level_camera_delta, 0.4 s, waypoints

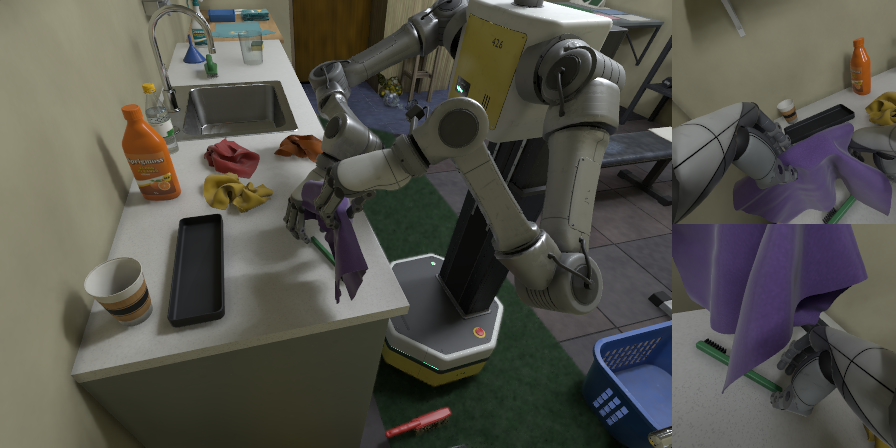R -35 550 595, 6 99 -8, -81 0 -59, 35, tips 14 25 134, 25 76 135, 7 76 135, -12 77 131. L 13 378 464, -27 95 17, 93 21 30, 19, tips 14 -25 136, 25 -61 136, 6 -61 135, -12 -61 132. Base. Camera 1505, 2 66 75, 100 -3 0

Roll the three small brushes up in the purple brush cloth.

R508519493502500501499t500501500i500500500m500500500r500500500 L500500500500500500485t503479495i498511496m499503498r500503499 B500500500
